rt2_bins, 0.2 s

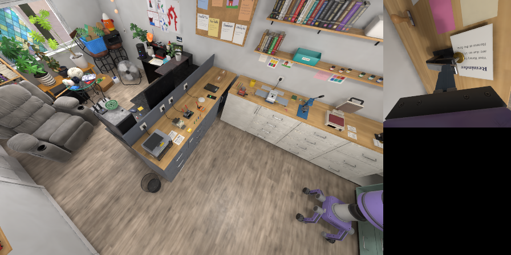R 847 36 217, 57 2 -82, -82 -2 -57, 0. Base. Camera -1124 1422 1501, 45 34 -83, 61 -79 0

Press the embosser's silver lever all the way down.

0 128 128 131 128 128 128 255 128 128 128
